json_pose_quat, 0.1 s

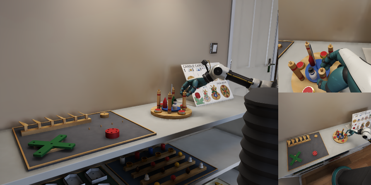R 528 -309 942, 29 60 -74, 90 -43 0, 30, tips 15 24 124, 24 70 126, 7 70 125, -10 40 66, -21 39 59. Base. Camera 33 871 1205, 56 -81 -20, -82 -57 0
{"arm": {"position": [0.528, -0.309, 0.942], "rotation": [0.190, -0.790, -0.496, -0.305], "gripper": 0.030, "thumb": [0.015, 0.024, 0.124], "index": [0.024, 0.070, 0.126], "middle": [0.007, 0.070, 0.125], "ring": [-0.010, 0.040, 0.066], "little": [-0.021, 0.039, 0.059]}, "base": [0.000, 0.000, 0.000]}

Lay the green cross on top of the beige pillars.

{"arm": {"position": [0.528, -0.310, 0.953], "gripper": 0.031, "thumb": [0.015, 0.025, 0.124]}}
